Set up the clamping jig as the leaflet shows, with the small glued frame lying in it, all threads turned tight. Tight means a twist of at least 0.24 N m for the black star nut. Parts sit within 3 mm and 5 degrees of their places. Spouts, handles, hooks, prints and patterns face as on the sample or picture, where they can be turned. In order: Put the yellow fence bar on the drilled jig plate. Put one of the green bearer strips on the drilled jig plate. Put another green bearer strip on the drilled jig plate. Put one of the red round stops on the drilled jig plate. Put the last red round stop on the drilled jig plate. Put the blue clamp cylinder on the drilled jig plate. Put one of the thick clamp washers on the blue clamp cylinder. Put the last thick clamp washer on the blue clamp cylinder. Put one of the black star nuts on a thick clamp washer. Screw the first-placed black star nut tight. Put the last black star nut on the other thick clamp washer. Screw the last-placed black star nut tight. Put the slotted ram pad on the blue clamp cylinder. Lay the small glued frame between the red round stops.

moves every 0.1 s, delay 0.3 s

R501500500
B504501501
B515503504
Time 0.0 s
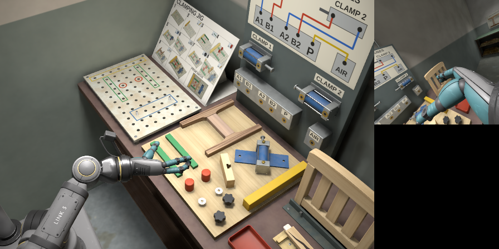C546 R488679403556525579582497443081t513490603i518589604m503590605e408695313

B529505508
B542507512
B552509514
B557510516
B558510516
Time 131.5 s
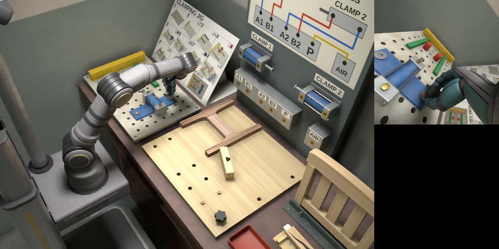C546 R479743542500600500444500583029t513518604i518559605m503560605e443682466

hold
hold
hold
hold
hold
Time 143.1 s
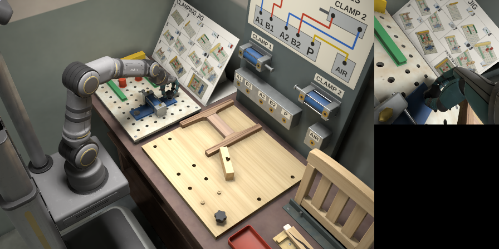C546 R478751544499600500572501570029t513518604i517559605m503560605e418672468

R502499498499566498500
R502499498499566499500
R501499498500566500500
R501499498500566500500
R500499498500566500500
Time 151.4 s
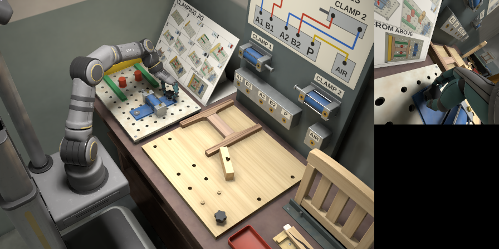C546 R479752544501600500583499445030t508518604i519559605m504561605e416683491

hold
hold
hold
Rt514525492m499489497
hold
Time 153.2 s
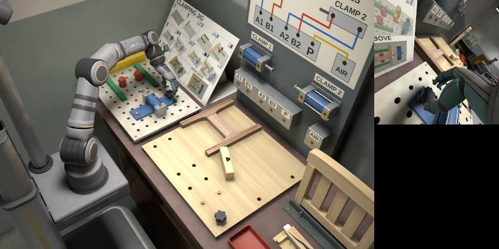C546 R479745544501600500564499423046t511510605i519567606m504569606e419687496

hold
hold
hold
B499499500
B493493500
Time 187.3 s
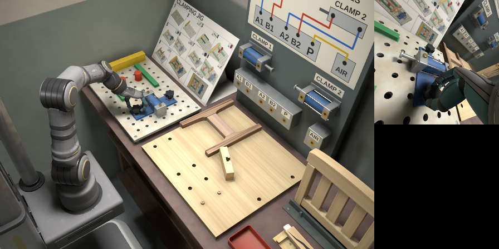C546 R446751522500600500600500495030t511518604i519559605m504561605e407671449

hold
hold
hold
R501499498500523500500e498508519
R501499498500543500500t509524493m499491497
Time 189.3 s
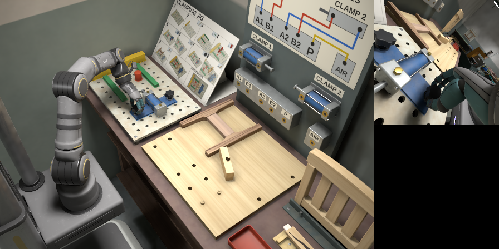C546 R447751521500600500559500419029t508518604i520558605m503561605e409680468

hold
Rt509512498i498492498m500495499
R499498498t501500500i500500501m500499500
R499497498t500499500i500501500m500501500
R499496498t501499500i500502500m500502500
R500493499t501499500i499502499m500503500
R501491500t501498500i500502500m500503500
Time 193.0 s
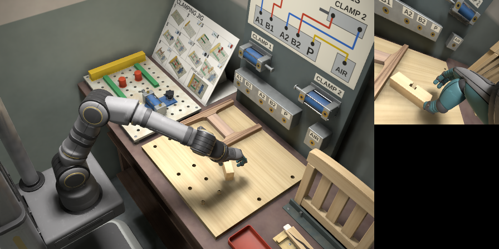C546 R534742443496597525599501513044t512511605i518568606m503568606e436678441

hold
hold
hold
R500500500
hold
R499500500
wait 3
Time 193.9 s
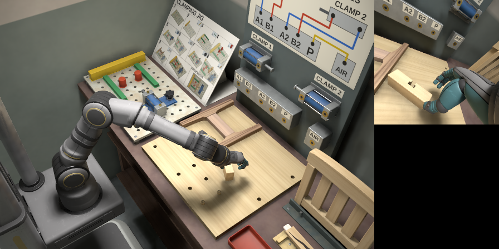C546 R534744443496597526599500514044t512511605i518568606m503568606e437679441

R500504505t501502500i500499500m500498500
R499508508t501503500i500498500
R499514508t501509499i500494499m500496499
R499517505t500502500i500498500m500499500
R500519502t500499500
R500518501i500502500
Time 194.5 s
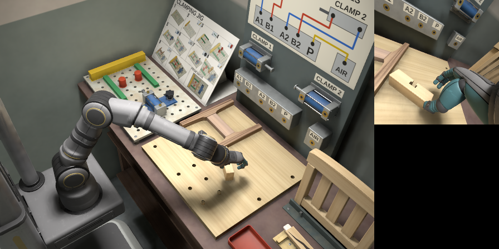C546 R534745444496597526599500514042t513512605i518568606m503567606e437679441

R500514500t500497500
R500510499
hold
hold
hold
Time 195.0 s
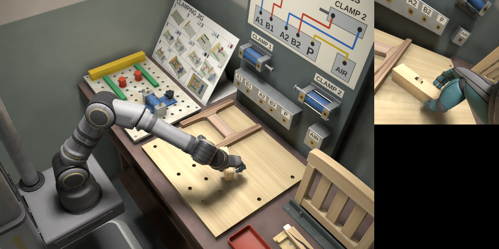C546 R534753445496597526599500514040t513514604i518566605m503565606e438680442

hold
Rt500505500i500495500m500494500
hold
Rt500505500i500495500m500494500
Rt500504500i500495500m500494500
Rt500504500i500495500m500494500
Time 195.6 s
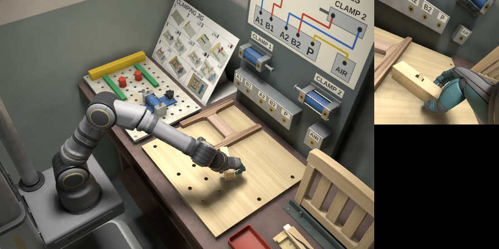C546 R534754445496597526599500514037t513514604i518564605m503563606e439680442

Rt500504500i500495500m500494500
Rt500499500i500495500m500499499
Ri500495500
Rt500506499i500497499m501496499
Rt501518496i499492497m501493498
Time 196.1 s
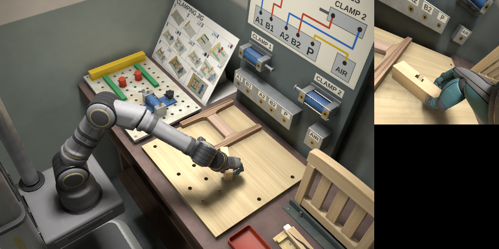C546 R534754445496597526599500514025t513518605i518557605m503556606e439680442

Rt502528492i499486495m501490497
Rt502529490i499485494m500490496
Ri500484494m500489496
R501498500
R500495500
R500492500
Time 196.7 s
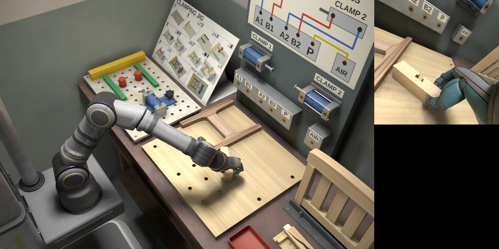C546 R534754445496597526599500514022t513520605i517555605m504555605e439680442

R500489500
R500488500
R500486500
R500484500
R501482500
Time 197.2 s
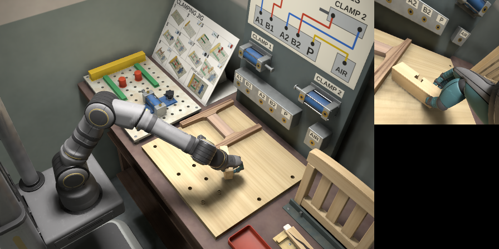C546 R534751445496597526599500514022t513520605i519555605m504555606e438679442

R501481500
R496479505500501500500
R487476514500504500500
R475477526501508500500
R464481538501512500500
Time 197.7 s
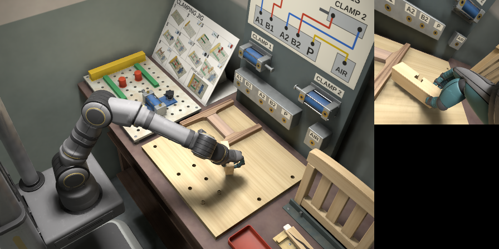C546 R534744445496597526599500514022t513520605i519555605m504555606e436678442

R457486545501515500500
R453490549501516501500
R452493551502517501500
R452494552502517500500
R453494552502517499500
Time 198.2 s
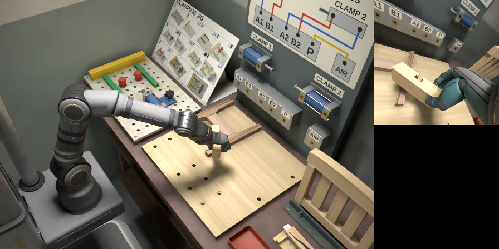C546 R521736459500596526600500499022t513520605i519555605m504555606e421672440

R453493551502517499500
R454493550501517499500t503527490m500488495
R453493550501517499500
R453493551502517499500
R453494551502517499500
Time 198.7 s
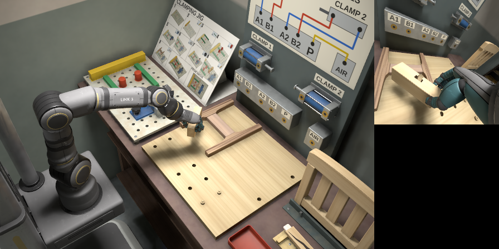C546 R500734481506596528597501475022t513520605i519555605m504555606e408669430

R452494552502517499500
R452495552502517499500
R452495552502517499500
R452495552502517499500
R452495551501517500500
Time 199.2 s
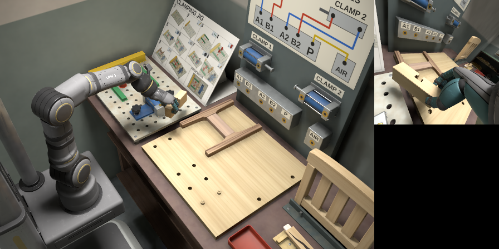C546 R480731502515595527588500452022t513520605i519555605m503554605e407669434

R452495551501516500500
R452497551501516500500
R452498552502516499500
R455505549502515499500
R460515542501513499500
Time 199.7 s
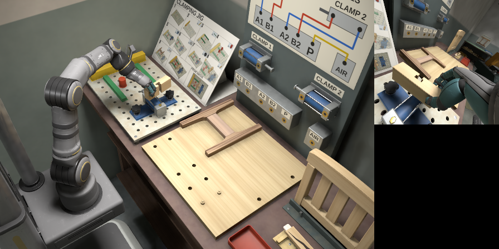C546 R459729524523594524573500432022t513520605i519555605m503554605e410672451

R471522530501510499500
R484524517
R495519506
R500512501
hold
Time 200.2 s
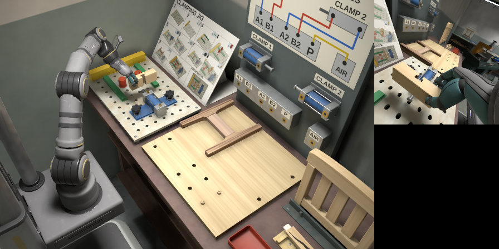C546 R443733541528594520559500419022t513520605i519555605m503554605e408684473

hold
hold
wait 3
R501499499
hold
R502499499
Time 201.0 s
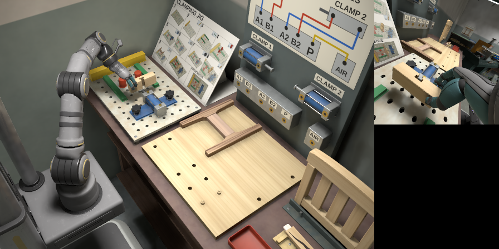C546 R441738543529594521558500418022t513520605i519555605m503554605e408686476

hold
R501499499
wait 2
R501502499499499501500
R501504499498498502500
R502505499498497503500
R502505499498497503500
R501506499
R501507500
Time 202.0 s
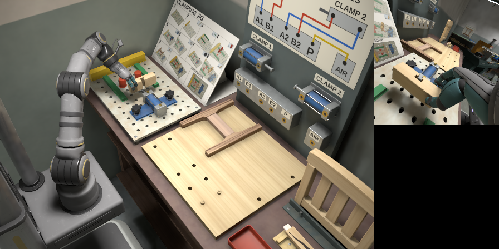C546 R441739543528594520558500419022t513520605i519555605m503554605e408686476

R500510500500499501500
R501513499
R501515499
R501516499
R501517500i498484495m501487495
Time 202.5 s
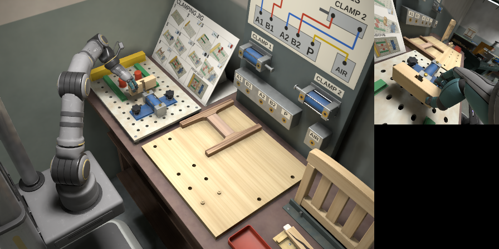C546 R441742543525595519561500420022t513520605i519555605m503554605e408686476

R500516499
R500512499
hold
hold
R501500500
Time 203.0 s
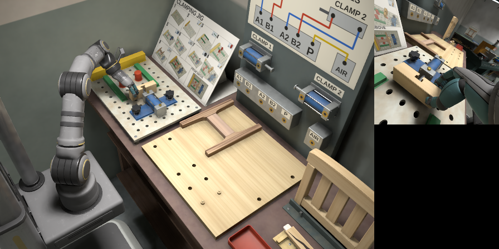C546 R441749543524595519561500421022t514520605i517555605m503554605e409687477

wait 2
Rt501521493i500488496m500491496
R501499499t500507499i500496499m500497499
R501498499t500499500i500501500m500501500
R501496499t500499500
R501493499t500499500i500502500m500502500
R501488500t500499500i500502500m500502500
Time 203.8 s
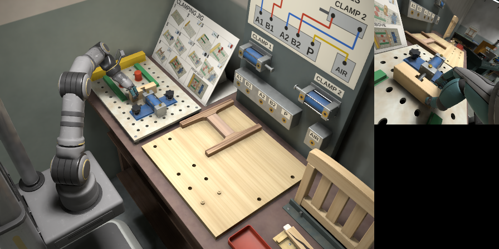C546 R441751543524595519561500421023t513519605i517555605m503554605e409687477

R501482500t500496500i500506500m500507500
R503477498500499500500t500491500i500511500m500512500
R513475492501495499500t500487500i501515500m500516500
R526476485502489497500i501513500m500513500
R539483478503483496500
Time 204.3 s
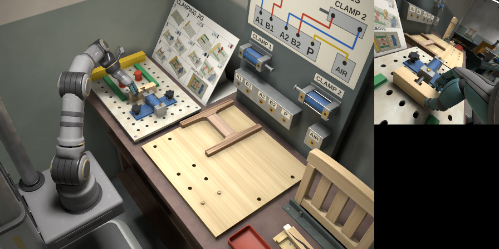C546 R441746543524595519561500421032t513516605i517560606m503560606e409687477

R547490473504479496500
R551496471505478496500
R553499470505477496500t499500500
R553501470505477496500
R554502469506476497500
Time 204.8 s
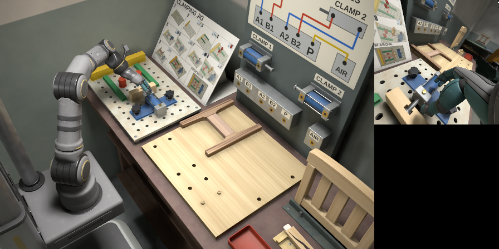C546 R455739536523593528576500435058t513504605i518575606m503574606e410678465

R554502470506476497500
R554502470506476498500
R553503471506476498500
R552503471507477499500
R546502475507480499500
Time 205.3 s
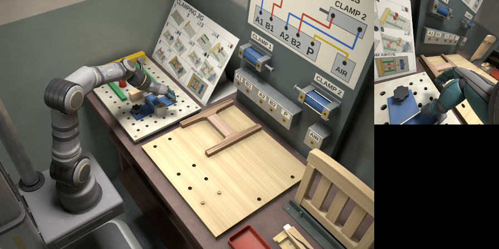C546 R477739524515589542594500465058t512504605i518575606m503575606e411671447

R540500478506483499500
R536500481505485498500
R535500482504486499500
R536501482504486499500
R535501482504485499500
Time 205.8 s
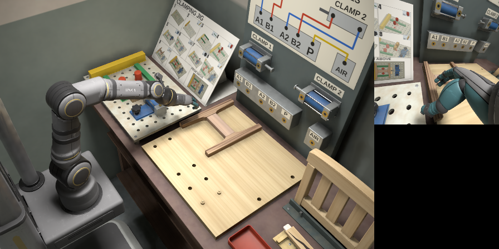C546 R496741514501585552600502494058t512504605i518575606m503575606e414671442

R538501481505483500500e540511484
R545500478506480500500
R552501474508478501500
R555502472508477501500
R555506471508477502500
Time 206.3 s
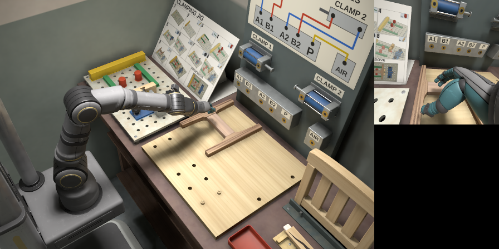C546 R511742507490582556599501516058t512504605i518575606m503575606e425673440

R552511472506478502500
R544516476505482502500
R529519484503488501500
R516518491502493500500
R506511496
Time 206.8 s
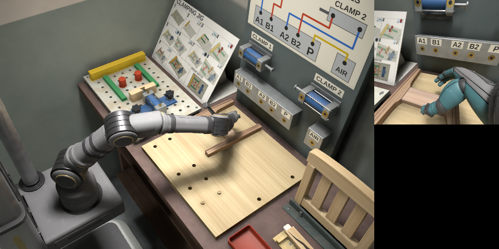C546 R533744496468576557588501548058t512504605i518575606m503575606e451689432

R502505499
hold
R500500500
R500500500
hold
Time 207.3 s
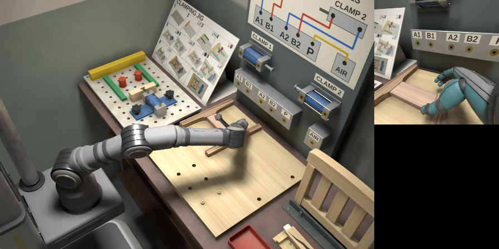C546 R539749492463574556583500555058t512504605i518575606m503575606e461701431

hold
hold
hold
R500500501
R499500501
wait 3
R497502505
R493503510
R490505515
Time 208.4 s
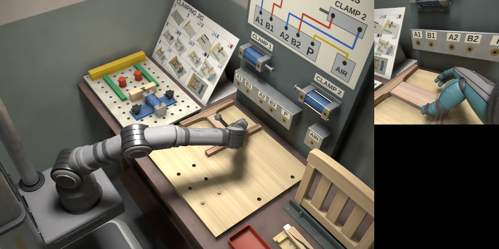C546 R538749493463574556583500555058t512504605i518575606m503575606e461701431

R489506516
R492510512
R496515507
R499518502
R500519500
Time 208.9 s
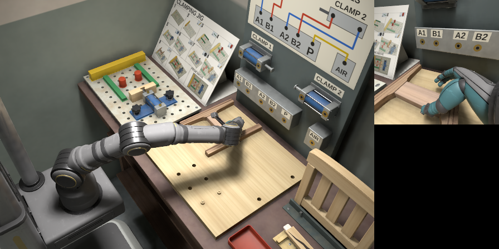C546 R535751497463574556583500555058t512504605i518575606m503575606e459699432

R500515499
R500511499
hold
R500502500
hold
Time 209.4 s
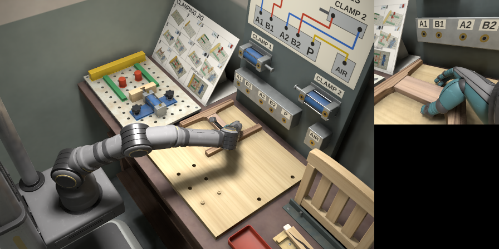C546 R534758498463574556583500555058t512504605i518575606m503575606e461701432

hold
Rt500503500i500497500m500495500
hold
Ri500497500
Rt500503500i500497500m500495500
Ri500497500m499495500
Rt500503500i500496500m499495500
Rt500503500i500496500m499495500
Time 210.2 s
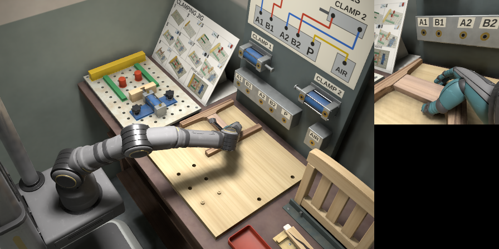C546 R535759498463574556583499555053t513506605i518572606m504571605e461701432

Ri500496500m500495500
Rt500503500i500495500m500495500
Rt500503500i500495500m500494500
Rt500499500i500499500
Rt500508499i500495499m499497499
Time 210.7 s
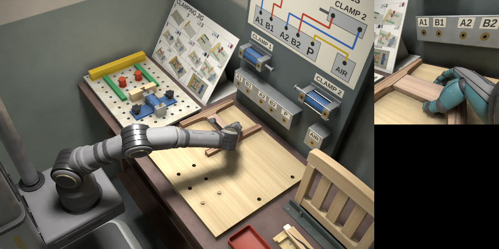C546 R535759498463574556583499555044t513510605i518567606m504567606e461701432

Rt502524495i500485497m499493498
Rt503538488i499477493m500489496
R500499500t504540486i499475492m500487496
R500497500t504540485i499472491m500484495
R500494500
R500489500t504537487i500474492m500485496
R499482499t503530491i500479494m500488497
R497476497t503529492
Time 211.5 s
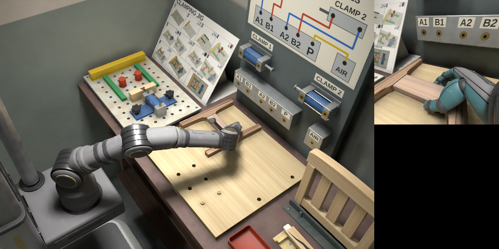C546 R534759498463574556583500555038t512513605i517564605m504564605e461701432

R492470494t503532491
R487467490t504536488i500476493m501487496
R482468488t504539486i500474492m501486496
R481472487t505540485i500472491m501485496
R483480489
